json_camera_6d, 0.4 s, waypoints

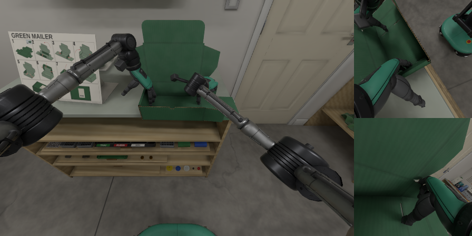R 134 -119 661, 17 43 89, 50 -81 30, 64, tips 15 -9 122, 16 98 125, 6 44 74, -10 40 66, -21 39 60. L -175 -87 591, -47 62 62, -88 -29 -37, 96, tips 15 12 123, 21 -109 123, 5 -110 125, -13 -109 121, -28 -104 102. Base. Head 0 39. Camera 1292, 0 -69 -72
{"right": {"position": [0.134, -0.119, 0.661], "rotation": [-0.848, -0.394, 0.355, 0.503, -0.811, 0.300], "gripper": 0.064, "thumb": [0.015, -0.009, 0.122], "index": [0.016, 0.098, 0.125], "middle": [0.006, 0.044, 0.074], "ring": [-0.010, 0.040, 0.066], "little": [-0.021, 0.039, 0.060]}, "left": {"position": [-0.175, -0.087, 0.591], "rotation": [0.048, 0.725, -0.687, -0.881, -0.293, -0.372], "gripper": 0.096, "thumb": [0.015, 0.012, 0.123], "index": [0.021, -0.109, 0.123], "middle": [0.005, -0.110, 0.125], "ring": [-0.013, -0.109, 0.121], "little": [-0.028, -0.104, 0.102]}, "base": [0.000, 0.000, 0.000], "head": [0.008, 0.686]}

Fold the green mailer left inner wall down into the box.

{"right": {"position": [0.143, -0.105, 0.679], "rotation": [-0.847, -0.373, 0.378, 0.492, -0.819, 0.295], "gripper": 0.049, "thumb": [0.004, -0.006, 0.121], "index": [0.013, 0.091, 0.126], "middle": [0.007, 0.045, 0.075], "ring": [-0.010, 0.040, 0.066], "little": [-0.021, 0.039, 0.060]}, "left": {"position": [-0.196, -0.090, 0.593], "rotation": [0.072, 0.719, -0.692, -0.857, -0.311, -0.412], "gripper": 0.095, "thumb": [0.015, 0.012, 0.123], "index": [0.021, -0.103, 0.125], "middle": [0.002, -0.088, 0.128], "ring": [-0.013, -0.104, 0.123], "little": [-0.028, -0.105, 0.102]}, "base": [0.000, 0.000, 0.001], "head": [0.008, 0.686]}
